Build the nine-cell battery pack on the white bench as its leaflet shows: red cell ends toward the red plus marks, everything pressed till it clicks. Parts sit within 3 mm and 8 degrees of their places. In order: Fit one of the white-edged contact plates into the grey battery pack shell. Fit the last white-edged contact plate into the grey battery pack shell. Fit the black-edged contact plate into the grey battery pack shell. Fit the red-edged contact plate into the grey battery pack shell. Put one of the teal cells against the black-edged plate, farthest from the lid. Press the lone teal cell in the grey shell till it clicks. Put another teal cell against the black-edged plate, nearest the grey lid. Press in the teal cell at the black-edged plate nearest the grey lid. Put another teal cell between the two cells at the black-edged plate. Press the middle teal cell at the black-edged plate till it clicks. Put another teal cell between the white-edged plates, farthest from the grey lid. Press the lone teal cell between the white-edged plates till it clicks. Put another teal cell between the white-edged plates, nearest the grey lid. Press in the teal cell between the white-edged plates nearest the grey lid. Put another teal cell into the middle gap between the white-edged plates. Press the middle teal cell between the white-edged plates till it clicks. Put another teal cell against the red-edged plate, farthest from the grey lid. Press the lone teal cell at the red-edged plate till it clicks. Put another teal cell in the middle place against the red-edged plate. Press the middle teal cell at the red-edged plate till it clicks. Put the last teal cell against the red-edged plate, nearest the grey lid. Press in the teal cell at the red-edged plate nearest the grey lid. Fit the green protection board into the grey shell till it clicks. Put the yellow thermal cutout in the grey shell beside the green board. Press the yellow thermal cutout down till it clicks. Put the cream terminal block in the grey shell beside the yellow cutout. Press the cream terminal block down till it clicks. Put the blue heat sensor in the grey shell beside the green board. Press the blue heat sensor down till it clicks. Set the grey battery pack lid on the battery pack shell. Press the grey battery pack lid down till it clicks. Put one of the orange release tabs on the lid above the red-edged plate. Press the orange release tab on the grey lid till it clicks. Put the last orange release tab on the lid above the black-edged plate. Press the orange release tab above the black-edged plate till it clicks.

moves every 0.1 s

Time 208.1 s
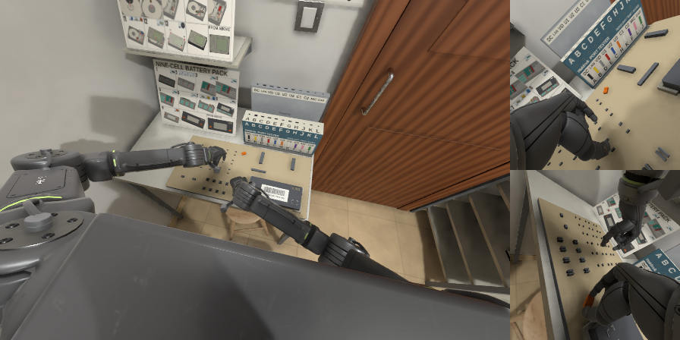C560 R482661316500600500461500592010t513522605i513552606m505537556r492534551l483533545e553619253 L462655347500600500458500409023t513485604i513436605m505463562r492466556l482467550e393578293 E512560

R571479487500468500500m500500498r500500498
R587487484500460500500
R596494482499455500500
R598496482499454500500m500501498r499501499l500501499
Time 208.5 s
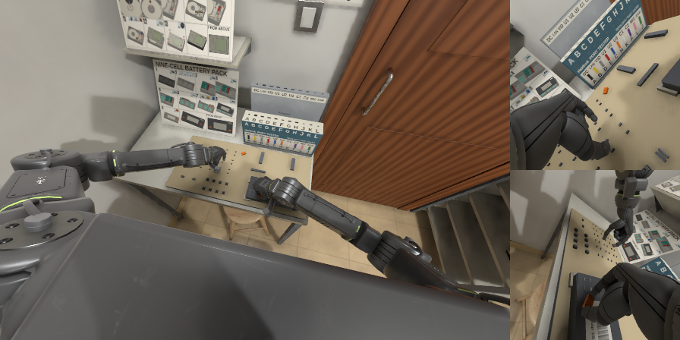C560 R507657311501600501427500568010t513522605i513552606m505537554r492533549l483533544e581612253 L462655347500600500458500409023t513485604i513436605m505463562r492466556l482467550e392578293 E512560

R596497483499456500500
R589498485499460501500
R571501488499469501500
R551504492499478501500r500501499l500501499
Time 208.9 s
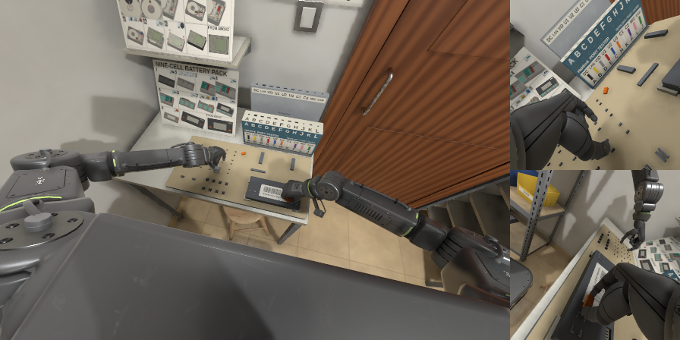C560 R532657306501600501406500533010t513522605i513552606m505538553r491534548l482534543e605595251 L462655347500600500458500409023t513485604i513436605m505463562r492466556l482467550e392578293 E512560

R529504495500487501500
R515503498
hold
hold
